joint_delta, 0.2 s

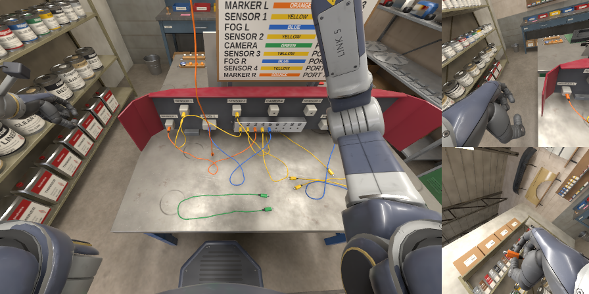R joints 15 91 -35 82 -101 31 -96, 500 68 1536, -16 96 24, 94 8 33, 2, tips 17 34 106, 19 57 108, 7 45 62, -10 44 56, -22 42 51. L joints 84 73 -53 97 -109 85 -142, 473 447 1103, 19 -33 -93, -87 -50 0, 15, tips 18 -26 106, 17 -69 107, 6 -44 74, -10 -41 66, -22 -40 59. Torso joints 581. Base. Head 0 52. Camera 109 2 1435, 61 0 -79, 0 -100 0

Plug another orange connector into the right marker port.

R487548511454515510501498t502512494i502487493m500500500r500500500l501499500 L500500500500500500500500t500500500i500499500m500500500r500500499l500500500 E499500
